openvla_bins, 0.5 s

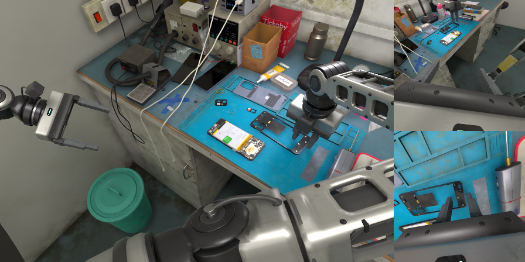R 284 22 660, 9 60 79, 70 53 -48, 33. L -239 -8 604, 92 26 31, -14 92 -36, 90. Camera 1353, -9 -60 -79

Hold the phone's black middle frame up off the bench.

129 131 132 128 128 128 76 128 128 128 128 128 128 209
